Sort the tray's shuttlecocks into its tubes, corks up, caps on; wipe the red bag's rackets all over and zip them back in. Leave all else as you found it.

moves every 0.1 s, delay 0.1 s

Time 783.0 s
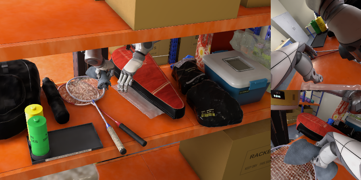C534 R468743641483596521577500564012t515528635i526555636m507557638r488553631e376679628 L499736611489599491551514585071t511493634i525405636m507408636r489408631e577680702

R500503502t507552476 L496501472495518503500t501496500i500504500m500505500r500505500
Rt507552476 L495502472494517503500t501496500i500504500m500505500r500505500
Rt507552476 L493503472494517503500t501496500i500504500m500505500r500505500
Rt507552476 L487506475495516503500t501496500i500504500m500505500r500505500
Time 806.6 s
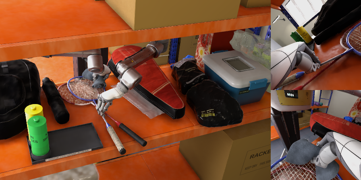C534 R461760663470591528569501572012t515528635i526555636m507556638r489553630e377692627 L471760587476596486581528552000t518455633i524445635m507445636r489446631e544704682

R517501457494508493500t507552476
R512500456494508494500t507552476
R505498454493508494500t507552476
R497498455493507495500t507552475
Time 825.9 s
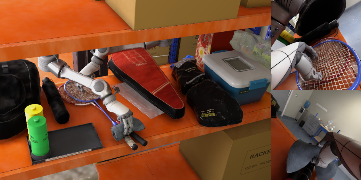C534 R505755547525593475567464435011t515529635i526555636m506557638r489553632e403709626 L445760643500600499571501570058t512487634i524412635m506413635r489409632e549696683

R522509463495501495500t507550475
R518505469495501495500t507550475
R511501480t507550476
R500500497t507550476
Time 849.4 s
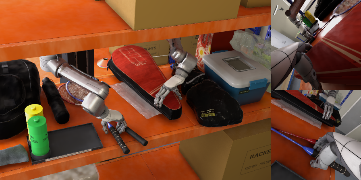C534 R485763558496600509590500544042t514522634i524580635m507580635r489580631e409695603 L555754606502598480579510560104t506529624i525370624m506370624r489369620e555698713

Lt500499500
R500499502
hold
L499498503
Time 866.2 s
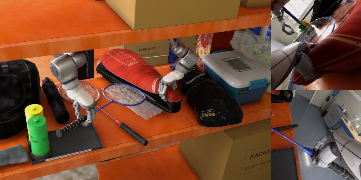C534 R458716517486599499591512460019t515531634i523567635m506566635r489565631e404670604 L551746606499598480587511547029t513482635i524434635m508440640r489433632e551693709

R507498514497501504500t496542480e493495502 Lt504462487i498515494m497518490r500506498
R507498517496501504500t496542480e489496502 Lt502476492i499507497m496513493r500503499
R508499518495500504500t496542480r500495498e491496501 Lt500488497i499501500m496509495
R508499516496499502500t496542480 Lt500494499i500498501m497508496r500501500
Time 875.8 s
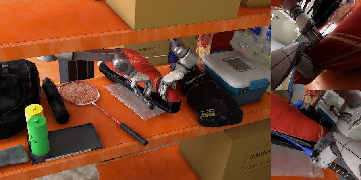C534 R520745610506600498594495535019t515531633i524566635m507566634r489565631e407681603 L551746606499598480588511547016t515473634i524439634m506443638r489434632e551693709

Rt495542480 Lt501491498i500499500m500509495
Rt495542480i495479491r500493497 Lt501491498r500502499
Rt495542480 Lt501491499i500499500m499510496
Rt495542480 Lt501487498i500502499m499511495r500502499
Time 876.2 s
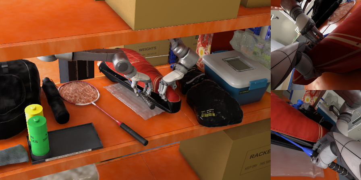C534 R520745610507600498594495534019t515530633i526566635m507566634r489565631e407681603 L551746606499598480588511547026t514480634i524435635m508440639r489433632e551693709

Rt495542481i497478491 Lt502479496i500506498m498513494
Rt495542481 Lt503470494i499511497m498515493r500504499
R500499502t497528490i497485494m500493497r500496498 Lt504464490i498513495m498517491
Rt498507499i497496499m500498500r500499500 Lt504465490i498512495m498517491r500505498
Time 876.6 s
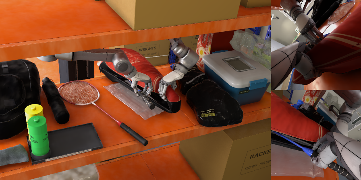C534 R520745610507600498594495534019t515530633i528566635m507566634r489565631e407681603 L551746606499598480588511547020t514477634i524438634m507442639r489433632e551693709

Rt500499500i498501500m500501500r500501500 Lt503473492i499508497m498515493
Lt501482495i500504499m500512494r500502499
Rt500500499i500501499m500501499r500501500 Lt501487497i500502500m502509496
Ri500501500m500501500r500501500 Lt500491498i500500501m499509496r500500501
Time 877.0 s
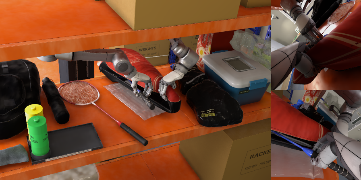C534 R520745610507600498594495534024t515528634i525567635m507567635r489567631e407681603 L551746606499598480588511547009t516468633i524441633m508445637r489436630e551692709

Rt500498499i500504500m500504500r500504500 Lt500494499i500498501m498508497
Rt499495500i500508500m500508500r500510500 Lt500495499i501498500m499508496
Rt499494500i500509500m500509500r500511500 Lt501493499i501499500
Rt499497501m499507501 Lt501491499m499509495
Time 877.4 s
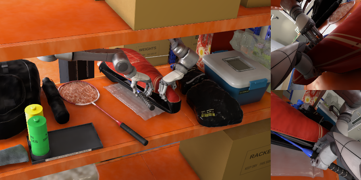C534 R520745610507600498594495534033t514524633i525573635m507573634r489574631e407681603 L551746606499598480588511547025t514479635i524435635m508441639r489433632e551693709

Li500501500
Lt502486498
Ri500501500m500501500 Lt502480497i499505498m499513494
Lt503474495i499508497m499514493r500505498
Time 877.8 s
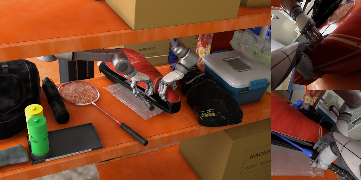C534 R520745610507600498594495534040t514522634i525578635m506578635r489579631e407681603 L551746606499598480588511547031t513484635i525434636m507439639r489432632e551693709

Lt504466492i499512496m498517492r500506498
Lt505461489i498514495m498518491r500506498
Lt504464489i498513495
Lt503473492i499509497
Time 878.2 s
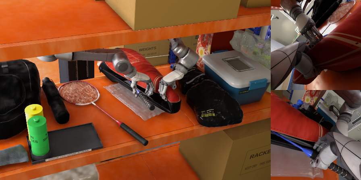C534 R520745610507600498594495534040t514522634i525579635m506579635r489579631e407681603 L551746606499598480588511547009t515469633i524442633m509445637r489435631e551693709

R499495501 Lt501484495i500503499m496510495
R497483499e500490501 Lt500491498i500499501m497508496r500501500
R493471496 Lt500494499i500497501m497507496
R485463489 Lt500496499i500497501m499507496r500501500
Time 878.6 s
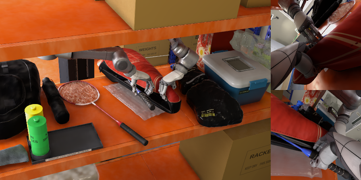C534 R519741609507600498594495534040t514522634i525579635m506579635r489579631e407680603 L551746606499598480588511547012t515470634i524440634m508444638r489435632e551693709

R479463485 L499498503t500495499i500498500
R479472485 L499504503t501493499i500499500m499509496
R485483489 L499508503r500503499
R493492494 L499510503t502484498i500503499m498511495
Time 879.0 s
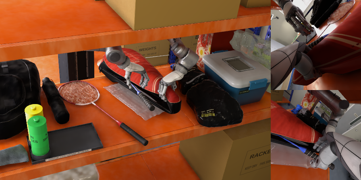C534 R511728604507600498594494534040t514522634i525579635m506579635r489579631e399673604 L551748606499598480588511547029t513483635i524434635m508440639r489433632e551693709

L500510503t503476496i500507498m498513494r500504498
L500510503t504468493i499511497m498515493r500505498
L499508503t505460489i499514495m499518491r500506498
Lt504462489i499513495
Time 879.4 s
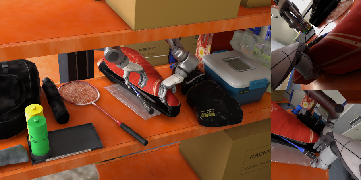C534 R510727602507600498594495534040t514522634i525579635m506579635r489579631e397672605 L552752606499598480588511547022t514478634i524438634m506441639r489433632e550696708

R500499502 Lt503468491i499510496
Lt502477493i499505498m496512493
Lt501484496i499502500m496510495r500502499
Lt501489498i500499501m497509496
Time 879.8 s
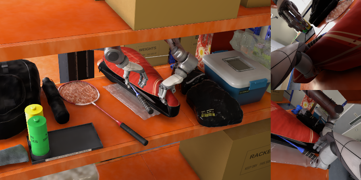C534 R510727603507600498594495534040t514522634i525579635m506579635r489579631e397672605 L551752606499598480588510547010t515470633i524442633m507444637r489435631e549696708

Lt500492498i500498500m499509496r500501500
R500499501 Lt501492499i500499500m500509496
R501499501 Lt501491499i500499500m500509496r500502499
hold
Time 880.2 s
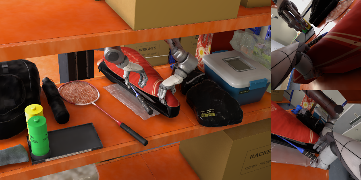C534 R510727602507600498594495534040t514522634i525579635m506579635r489579631e397672605 L551753606499598480588510547027t513481635i524435635m507440639r489433632e549696708

L499500503t502482498i500503500m499512495
Lt503475496i500507498m498514494
Lt504468494i499511497m498516493r500504498
Lt504467493i499511496m498516492
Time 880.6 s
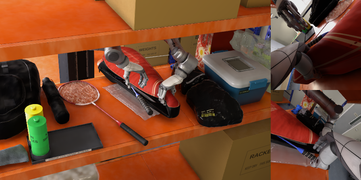C534 R511727602507600498594495534040t514522634i525579635m506579635r489579631e398673605 L551753606499598480588510547030t513484635i524435635m508440640r489432632e549697708

Lt504467492i499510496m498516492
Lt503472493i499507497m498514493
Lt502475494i499506498r499502499
Lt502477495
Lt502478495i500505499
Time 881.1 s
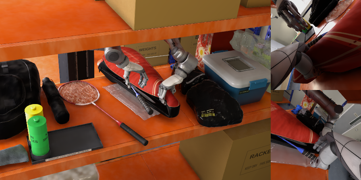C534 R511727602507600498594495534040t514522634i525579635m506579635r489579631e398673605 L551753606499598480588510547019t514476634i524439634m508442638r489433631e549697708

Ri500501500 Lt502479495m498512494r500501500
Rt501508501i500512501m500505502r500501500 Lt502479495
Rt507538495i502535497m500523504r499513501 Lt502479495i499505498
Rt512563482i503558483m500560494r497533500 Lt502479495
Rt514567471i503556475m499574477r494563484 Lt502479495
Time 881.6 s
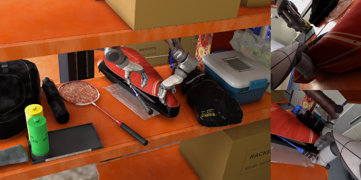C534 R511727602507600498594495534038t518544633i526603635m506594639r488587632e398673605 L551753606499598480588510547020t514476634i524438634m507441639r489432631e549697708

Rt510546472i502539474m498557473r493560475 Lt502479495m499513494
Rt505521483r495539476 Lt502479495
Ri500504496m499505496r498510492 Lt502479495
Rt500501499i500495505m500489509r500497502 Lt502479495
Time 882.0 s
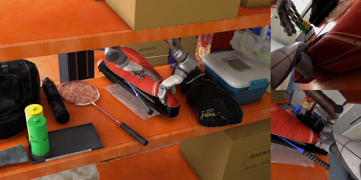C534 R511727602507600498594495534041t529601605i529653607m505663613r481653609e398673605 L551753606499598480588510547020t514476634i524438634m508441639r489432631e549697708

Rt499497500i501484514m500443524r502469519 Lt502479495
Rt499492499i502479516m501395498r505414511 Lt502479495
Rt498486498i502476516m501399452r507395466 Lt502479495
Rt498487499i501485509m500441437r506426439 Lt502479495
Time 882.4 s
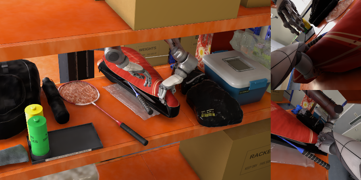C534 R511727602507600498594495534000t529597603i531634623m506576629r485589629e398673605 L551753606499598480588510547020t514476634i524438634m508441639r489432631e549697708

Rt499494498i501492504m500486459r503476445 Lt502479495
Rt499496502i500494503 Lt502479495
Rr500501492 Lt502479495
R500500499t500498501 Lt502480496
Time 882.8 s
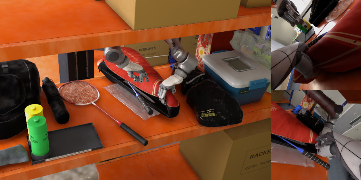C534 R511727602507600498594495534000t527587602i531621630m505543575r490540566e398673605 L551753606499598480588510547020t514476634i524438634m508441639r489432631e549697708

R501503488500500498500m501500497 Lt502482496i500504499m498512494
R503507474501500495500t500499499 Lt502483497i500503499
R506512460502500492500 Lt502483497
R507515450503500490500 Lt502483497
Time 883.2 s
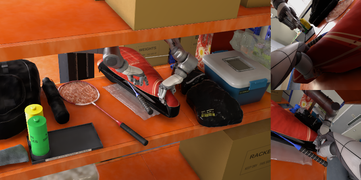C534 R511729595511599499593490534000t527586602i531619631m506543574r489541564e398675604 L551753606499598480588510547023t514478635i525437634m507441639r489432631e549697708

R507516446503500489500m500500497 Lt502480496
R507516446503500489500 Lt502479496i499505499
R508515447502500489500e529531500 Lt502477495i499506498m499514494
R508515449502500489500e535528503 Lt502477495
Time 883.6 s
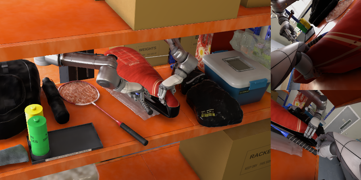C534 R514736571527596504590474534000t527586601i531619631m506543573r489541564e403687603 L551753606499598480588510547024t514479635i524437635m507440639r489432631e550697708

R506517460501500491500m500500497 Lt502477495
R505519474501501494500 Lt502478495
R504521489500501497500 Lt502478495
R503521501m500500497 Lt502478495
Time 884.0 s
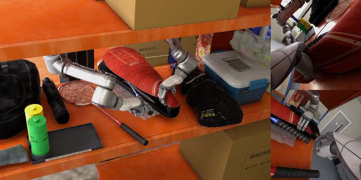C534 R517744556538592506587462533000t527585602i531619631m505543571r489541564e415697604 L551753606499598480588510547023t514478634i524437634m509441639r489432631e550697708

R501519506 Lt502478495
R500514508 Lt502477495
R499507509 Lt502477495
R498503510 Lt502478495
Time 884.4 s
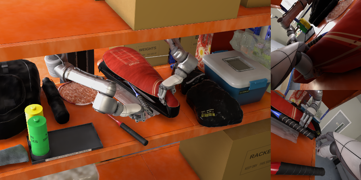C534 R517752558538592506587462533000t527585602i531619631m505543570r489541564e416702604 L551753606499598480588510547022t514478634i524437634m509441639r489432631e550697708

R497500511 Lt502478495
R496499511 Lt502478495
R496500510 Lt502478495
R496501510e497499499 Lt502478495
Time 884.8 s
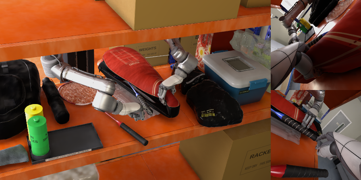C534 R516753561538592505587462533000t527585602i531619631m505543570r489541564e412703604 L551753606499598480588510547022t514478634i524437634m509441639r489432631e550697708

Lt502478495
R499498504 Lt502478495
Ri501500499 Lt502478495
Lt502478495
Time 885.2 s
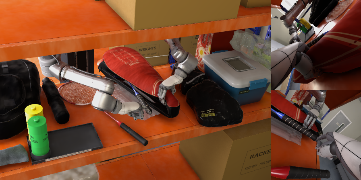C534 R516753563538592505587462533000t527585602i531618631m505543570r489541564e409702604 L551753606499598480588510547022t514478634i524437634m509441639r489432631e550697708

R499498501 Lt502478495
R496499496i501500500 Lt502478495
R491499491i501499500 Lt502478495
R484499492i500501500 Lt502478495
R480499498499498501500i500501500 Lt502478495
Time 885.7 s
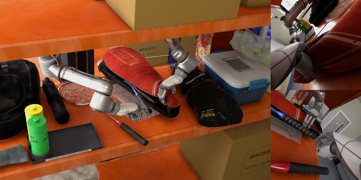C534 R513753560538592505587462533000t527585602i532618631m505543570r489541564e409702604 L551753606499598480588510547022t514478634i524437634m509441639r489432631e550697708

R484497507497493503500 Lt502478495
R492497515495489506500 Lt502478495
R503498516496491505500 Lt502478495
R510498513498495503500 Lt502478495
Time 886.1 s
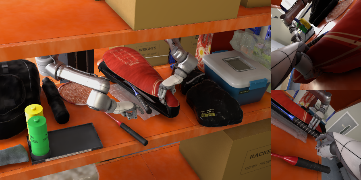C534 R508753564533594505584469543000t527585602i532619631m505543570r489541564e406701604 L551753606499598480588510547022t514478634i524437634m509441639r489432631e550697708

R513499511 Lt502478495
R514500509 Lt502478495
R514499508e516499501 Lt502478495
R515499508 Lt502478495
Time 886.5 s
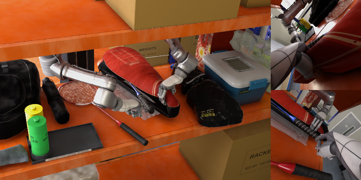C534 R513753567531595505584470546000t527585602i531619631m505543570r489541564e410701604 L551753606499598480588510547022t514477634i524438634m509441639r489432631e550697708

R515499509i499501500 Lt502478495
R515500510 Lt502478495
R514500509 Lt502478495
R513500508 Lt502478495
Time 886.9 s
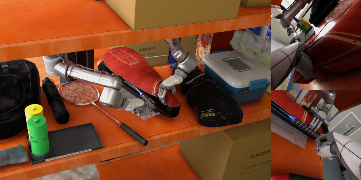C534 R520754570531595505584470546000t527585602i530618631m505543570r489541564e414701604 L551753606499598480588510547022t514477634i524438634m509441639r489432631e550697708

R511500508 Lt502478495
R511500508i501502499 Lt502478495
R512501508i501501500 Lt502478495
R512501508 Lt502478495
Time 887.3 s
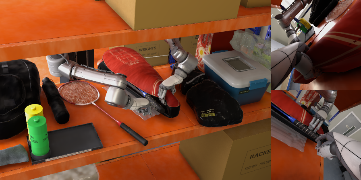C534 R525754572531595505584470546000t527585602i531619631m505543570r489541564e418701604 L551753606499598480588510547022t514477634i524438634m509441639r489432631e550697708

R511501508 Lt502479495
R510501508i500501499 Lt502479496
R506500506i500502499 Lt502478496r500503499
R502499503 Lt502478496
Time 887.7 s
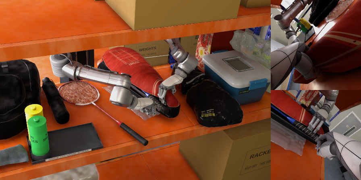C534 R530755575531595505584470546000t527585602i531617632m505543570r489541564e422702605 L551753606499598480588510547021t514477634i524438634m509441639r489432631e550697708

Lt502478496
Lt502479496r500502499
R500498501i501503498 Lt502481496i500503499m497512494
R499496497 Lt502482496
R498493494499499501500i501504498 Lt502482497i500502500
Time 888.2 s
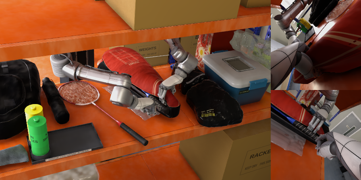C534 R530755575531595505584470546000t527585602i531617632m505543570r489541564e422702605 L551753606499598480588510547022t514478635i524438634m508441639r489432631e550697708

R500491495498499502500i500502499 Lt502481496i500503499r500502500
R504489498496499502500i500501500e515489501 Lt503476495i499506498m499513494
R507490502495498503500e515489503 Lt503475495r500502499
R508490503496499503500i500501500 Lt503474495r500503499
